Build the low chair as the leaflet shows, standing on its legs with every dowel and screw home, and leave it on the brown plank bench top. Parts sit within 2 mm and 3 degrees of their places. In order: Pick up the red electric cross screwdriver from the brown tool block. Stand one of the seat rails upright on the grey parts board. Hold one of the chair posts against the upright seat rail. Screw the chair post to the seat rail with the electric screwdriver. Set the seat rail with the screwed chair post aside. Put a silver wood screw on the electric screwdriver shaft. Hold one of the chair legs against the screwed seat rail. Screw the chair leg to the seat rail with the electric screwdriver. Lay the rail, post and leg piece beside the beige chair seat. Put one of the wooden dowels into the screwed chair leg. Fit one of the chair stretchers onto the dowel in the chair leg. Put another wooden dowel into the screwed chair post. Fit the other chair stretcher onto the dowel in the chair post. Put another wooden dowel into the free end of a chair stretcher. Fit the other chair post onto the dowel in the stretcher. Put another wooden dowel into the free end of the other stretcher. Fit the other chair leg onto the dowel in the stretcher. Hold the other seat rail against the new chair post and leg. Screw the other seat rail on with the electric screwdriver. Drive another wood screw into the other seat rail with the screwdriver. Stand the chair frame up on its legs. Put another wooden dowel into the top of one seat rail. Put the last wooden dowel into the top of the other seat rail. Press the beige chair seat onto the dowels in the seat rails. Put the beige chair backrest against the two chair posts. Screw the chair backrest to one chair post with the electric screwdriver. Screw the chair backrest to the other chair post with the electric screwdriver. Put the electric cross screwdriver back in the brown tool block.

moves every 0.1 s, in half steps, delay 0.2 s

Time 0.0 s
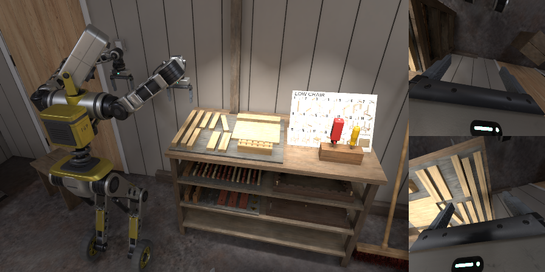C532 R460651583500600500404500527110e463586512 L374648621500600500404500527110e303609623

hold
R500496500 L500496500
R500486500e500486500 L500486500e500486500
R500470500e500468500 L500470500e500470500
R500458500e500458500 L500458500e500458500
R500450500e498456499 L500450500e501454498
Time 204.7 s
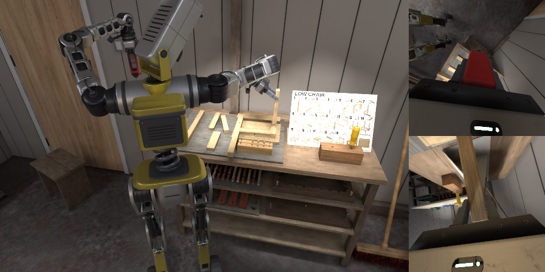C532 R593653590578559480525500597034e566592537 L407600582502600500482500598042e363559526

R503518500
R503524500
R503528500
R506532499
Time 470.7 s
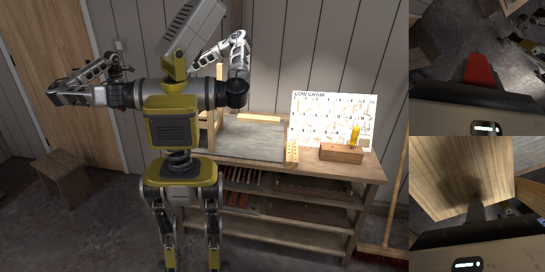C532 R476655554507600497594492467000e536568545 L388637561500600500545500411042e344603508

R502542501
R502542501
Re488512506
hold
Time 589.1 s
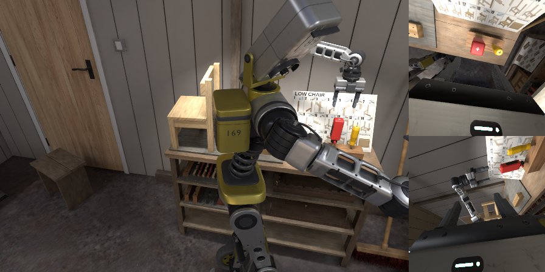C532 R670619445480500598498600499076e613621366 L652637523501600502597500474072e592574562

hold
L500500500
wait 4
L499500502
hold
hold
hold
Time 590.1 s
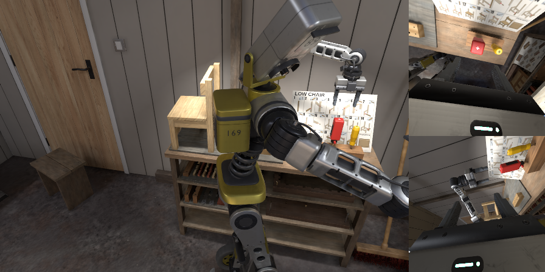C532 R670619445480500598498600499076e613621366 L652637523500600502597500474072e592574562

hold
hold
hold
hold
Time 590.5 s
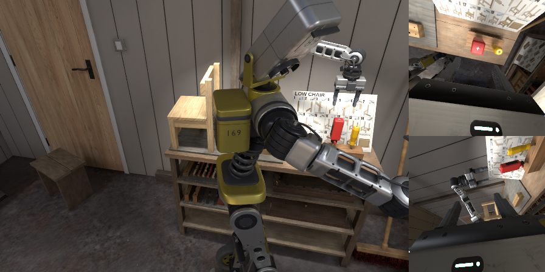C532 R670619445480500598498600499076e613621366 L652637523500600502597500474072e592574562

hold
hold
hold
hold
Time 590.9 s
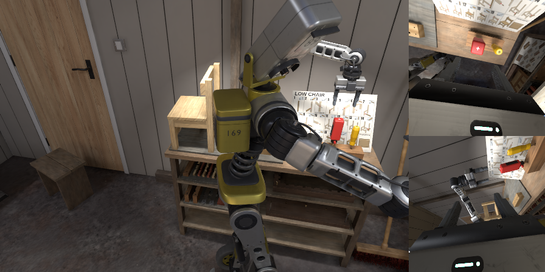C532 R670619445480500598498600499076e613621366 L652637523500600502597500474072e592574562

done
